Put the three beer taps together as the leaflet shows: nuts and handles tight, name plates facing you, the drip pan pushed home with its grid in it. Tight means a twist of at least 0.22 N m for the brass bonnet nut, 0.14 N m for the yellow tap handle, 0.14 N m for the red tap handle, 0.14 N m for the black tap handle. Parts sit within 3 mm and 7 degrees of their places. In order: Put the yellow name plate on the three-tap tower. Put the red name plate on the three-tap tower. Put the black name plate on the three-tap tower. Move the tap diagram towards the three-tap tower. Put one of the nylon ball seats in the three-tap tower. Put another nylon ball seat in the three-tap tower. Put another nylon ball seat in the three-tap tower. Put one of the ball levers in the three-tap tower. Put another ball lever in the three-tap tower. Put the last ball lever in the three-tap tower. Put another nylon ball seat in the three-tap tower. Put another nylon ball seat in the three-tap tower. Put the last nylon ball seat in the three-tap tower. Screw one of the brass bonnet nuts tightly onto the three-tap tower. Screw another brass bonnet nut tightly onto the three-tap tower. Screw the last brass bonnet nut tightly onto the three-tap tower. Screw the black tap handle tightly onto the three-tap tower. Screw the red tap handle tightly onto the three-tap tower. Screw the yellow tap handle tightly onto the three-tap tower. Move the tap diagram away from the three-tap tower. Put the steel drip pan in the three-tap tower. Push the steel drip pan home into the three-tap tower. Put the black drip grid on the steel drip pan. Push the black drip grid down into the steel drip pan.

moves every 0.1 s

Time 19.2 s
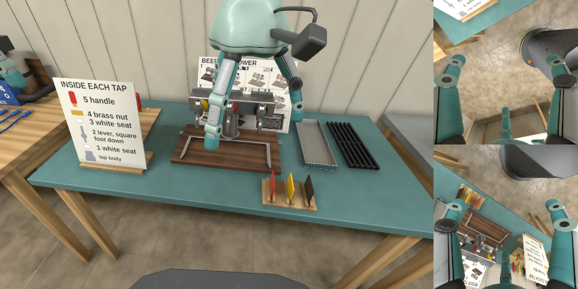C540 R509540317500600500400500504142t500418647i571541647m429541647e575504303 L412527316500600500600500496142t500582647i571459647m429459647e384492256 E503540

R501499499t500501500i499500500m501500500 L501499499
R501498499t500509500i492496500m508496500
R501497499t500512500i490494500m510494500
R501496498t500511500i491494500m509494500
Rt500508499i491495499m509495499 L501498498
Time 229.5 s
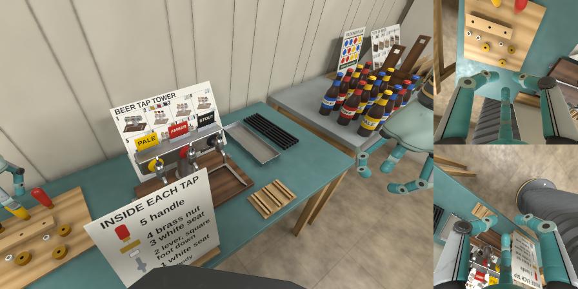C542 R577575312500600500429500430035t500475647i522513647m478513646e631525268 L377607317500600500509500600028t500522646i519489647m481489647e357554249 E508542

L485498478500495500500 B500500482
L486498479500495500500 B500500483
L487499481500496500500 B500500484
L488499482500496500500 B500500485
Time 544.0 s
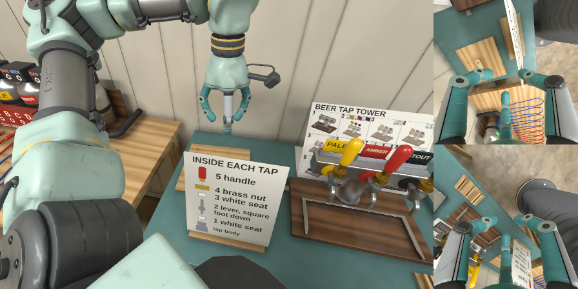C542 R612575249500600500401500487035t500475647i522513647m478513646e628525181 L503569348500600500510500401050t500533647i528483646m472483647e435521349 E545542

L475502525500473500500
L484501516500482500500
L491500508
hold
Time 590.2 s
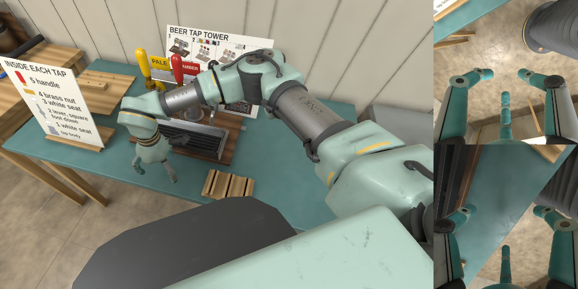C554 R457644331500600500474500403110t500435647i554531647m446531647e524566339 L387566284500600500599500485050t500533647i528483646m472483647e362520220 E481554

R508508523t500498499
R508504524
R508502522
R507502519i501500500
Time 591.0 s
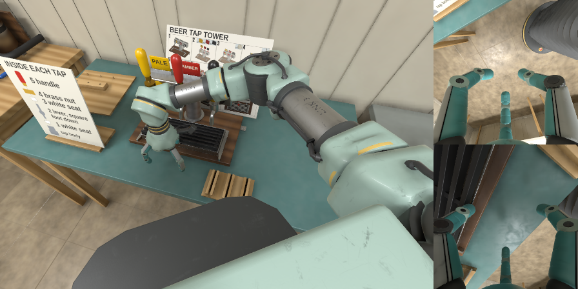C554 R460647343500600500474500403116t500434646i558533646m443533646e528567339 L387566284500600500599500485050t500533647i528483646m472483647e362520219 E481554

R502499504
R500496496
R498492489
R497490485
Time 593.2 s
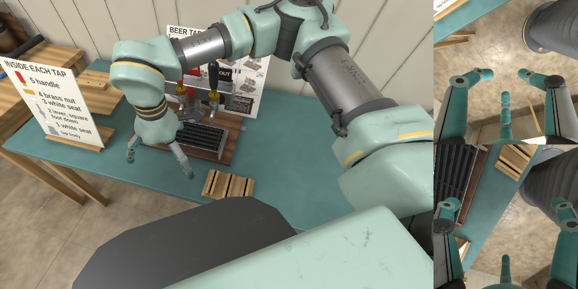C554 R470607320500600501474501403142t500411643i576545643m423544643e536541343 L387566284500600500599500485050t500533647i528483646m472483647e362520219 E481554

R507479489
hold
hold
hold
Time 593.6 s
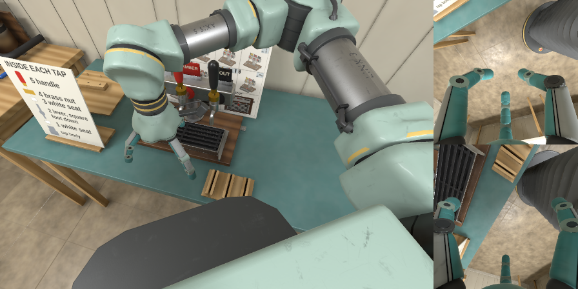C554 R471602317500600500474500403142t500411643i576545643m423544643e537538342 L387566284500600500599500485050t500533647i528483646m472483647e362520219 E481554

hold
hold
hold
hold
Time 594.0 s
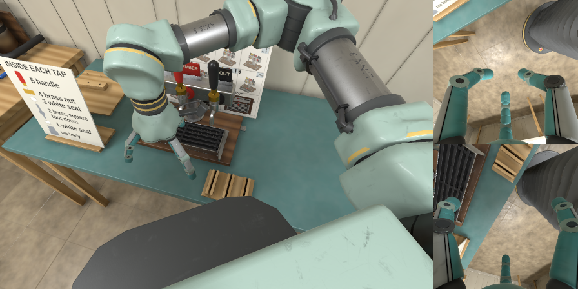C554 R471602317500600500474500403142t500411643i576545643m423544643e537538342 L387566284500600500599500485050t500533647i528483646m472483647e362520219 E481554

hold
hold
hold
hold
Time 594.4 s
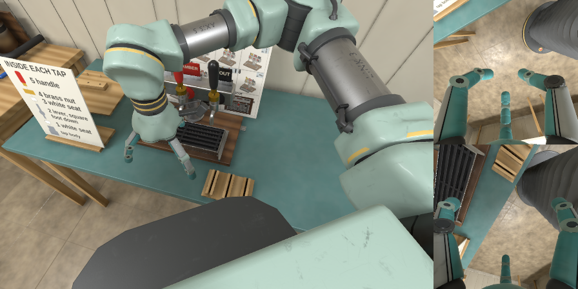C554 R471602317500600500474500403142t500411643i576545643m423544643e537538342 L387566284500600500599500485050t500533647i528483646m472483647e362520219 E481554

done
